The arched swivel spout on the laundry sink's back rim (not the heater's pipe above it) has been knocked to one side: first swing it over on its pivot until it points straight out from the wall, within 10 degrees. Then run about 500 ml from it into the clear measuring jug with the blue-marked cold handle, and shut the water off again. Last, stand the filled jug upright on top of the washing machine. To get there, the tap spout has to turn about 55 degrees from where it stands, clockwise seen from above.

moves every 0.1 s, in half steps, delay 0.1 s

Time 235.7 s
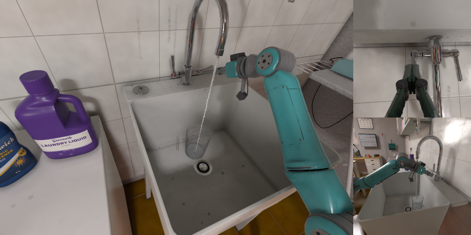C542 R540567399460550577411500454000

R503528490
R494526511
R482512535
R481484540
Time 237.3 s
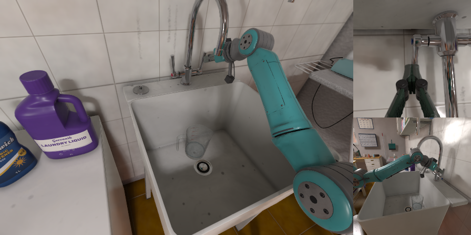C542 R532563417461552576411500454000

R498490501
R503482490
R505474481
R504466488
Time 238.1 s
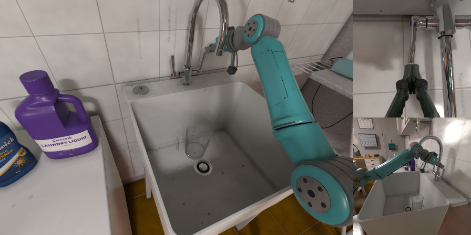C542 R531552418460550577411500454000

R499490503
hold
hold
R496502510
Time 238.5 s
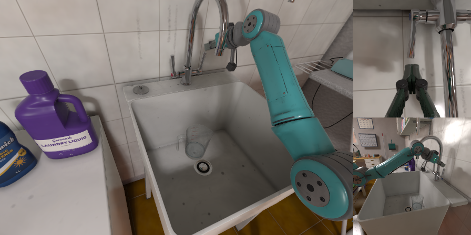C542 R531551418460550577411500454000

R489506526
R485508534
R485510534
R491522516
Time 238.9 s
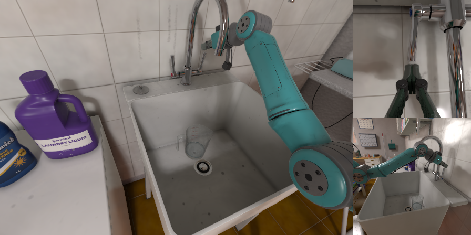C542 R528553426460550577411500454000

R502530495
R511522474
R521522455
R525528445
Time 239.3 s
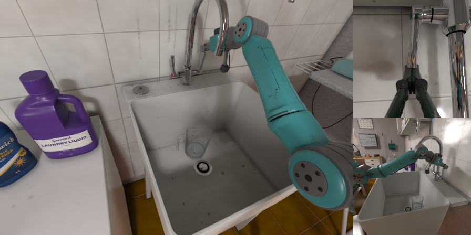C542 R529555423460548578411500454000

R524532445
R522536448
R522540453
R519542460
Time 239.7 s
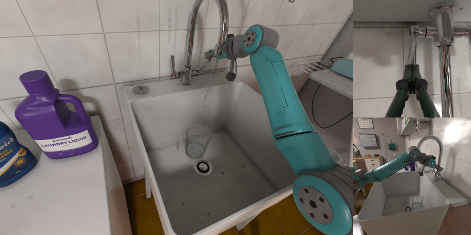C542 R533559413460548578411500454000

R515542468
R510532481
hold
R504518494
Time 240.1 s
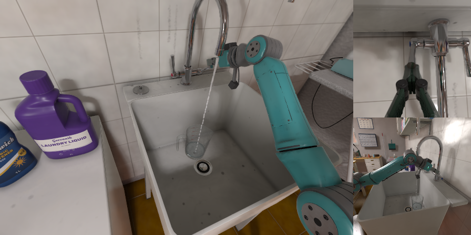C542 R534562410460549578411500454000

hold
R506514493
R509504486
R515492477
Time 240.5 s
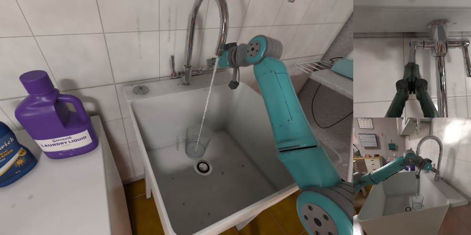C542 R535563409460549578411500454000

R519486467
R521492461
R519518462
R516534470
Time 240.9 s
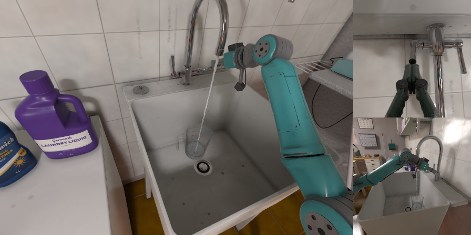C542 R539563402460550577411500454000

R509544484
R500542496
R494530511
R490518519
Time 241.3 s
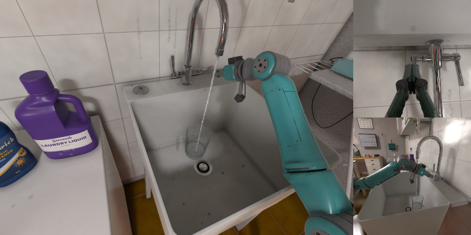C542 R539572402460550577411500454000

R494506513
R499500503
hold
hold
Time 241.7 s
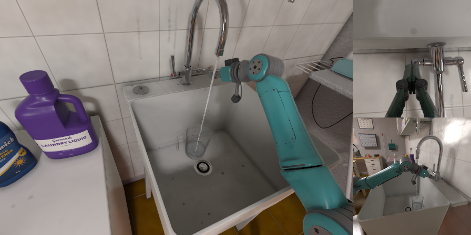C542 R538574404460550577411500454000

hold
hold
hold
hold
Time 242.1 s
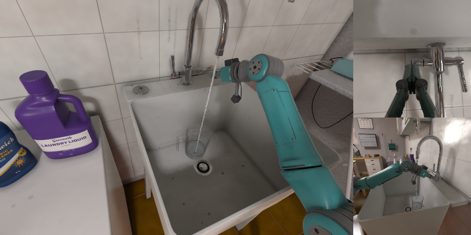C542 R538573404460550577411500454000

hold
hold
hold
hold
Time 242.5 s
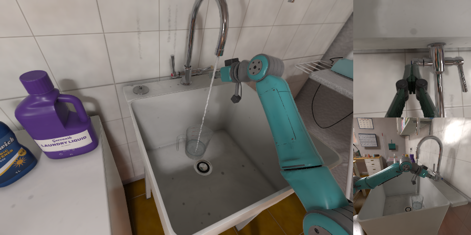C542 R538573404460550577411500454000

hold
hold
hold
hold
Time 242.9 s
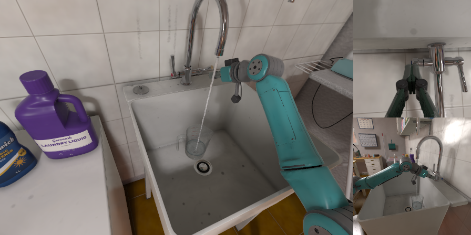C542 R538573404460550577411500454000

hold
hold
hold
hold
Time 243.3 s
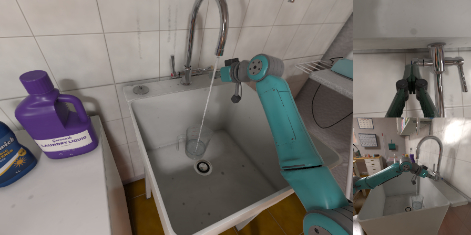C542 R538573404460550577411500454000

hold
hold
hold
hold
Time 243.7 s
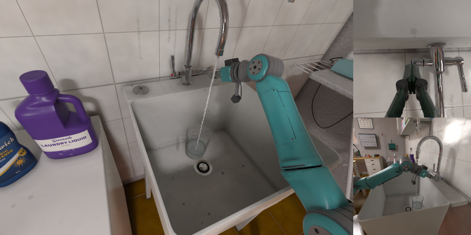C542 R538573404460550577411500454000

hold
hold
hold
hold
